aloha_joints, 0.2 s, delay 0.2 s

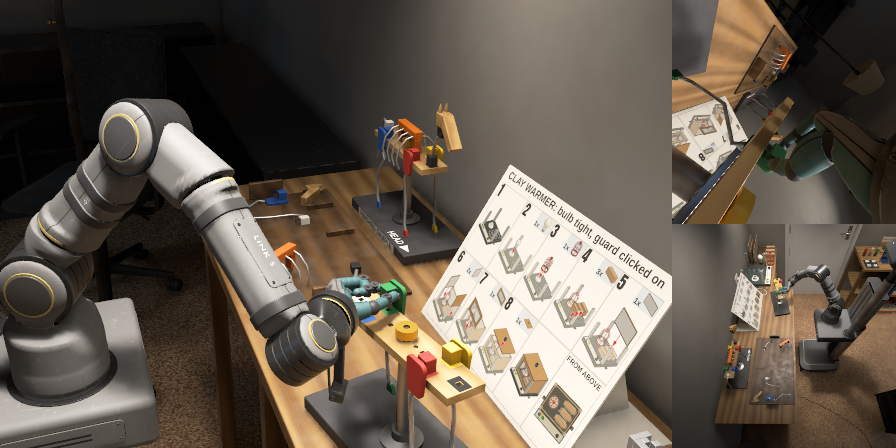R joints 23 32 -30 106 -89 -103 -41, 483 -159 217, 97 21 -14, -21 98 1, 5, tips 12 26 104, 13 50 105, 5 38 53. Torso joints 574. Base. Camera 124 -993 761, 29 85 -44, 94 -33 0
[0.402, 0.564, -0.530, 1.844, -1.557, -1.794, -0.711, 0.07, 0.012, 0.026, 0.104, 0.013, 0.050, 0.105, 0.005, 0.038, 0.053, 0.574, 0.000, 0.000, 0.000]

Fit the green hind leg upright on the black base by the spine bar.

[0.414, 0.600, -0.523, 1.824, -1.562, -1.811, -0.730, 0.00, 0.015, 0.051, 0.094, 0.018, 0.024, 0.093, 0.005, 0.038, 0.053, 0.574, 0.000, 0.000, 0.000]
